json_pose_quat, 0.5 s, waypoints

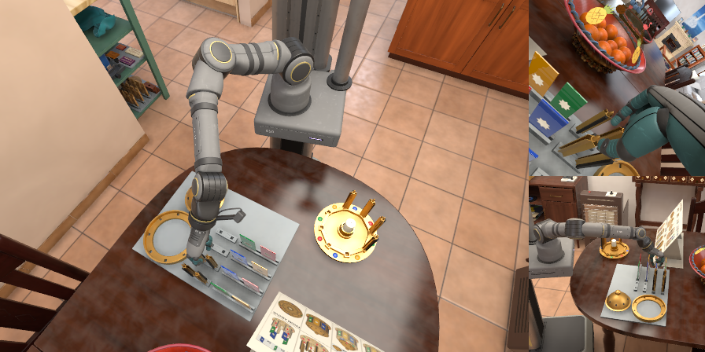R 628 -119 174, 0 -1 -100, 96 -27 0, 13, tips 13 21 104, 13 58 105, 6 37 62. Base. Camera 776 93 918, -48 -13 -87, -22 97 -2
{"arm": {"position": [0.628, -0.119, 0.174], "rotation": [0.002, 0.798, 0.603, -0.002], "gripper": 0.013, "thumb": [0.013, 0.021, 0.104], "index": [0.013, 0.058, 0.105], "middle": [0.006, 0.037, 0.062]}, "base": [0.000, 0.000, 0.000]}

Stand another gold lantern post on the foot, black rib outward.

{"arm": {"position": [0.628, -0.119, 0.120], "rotation": [-0.002, 0.800, 0.600, 0.000], "index": [0.012, 0.057, 0.105], "middle": [0.005, 0.037, 0.062]}}
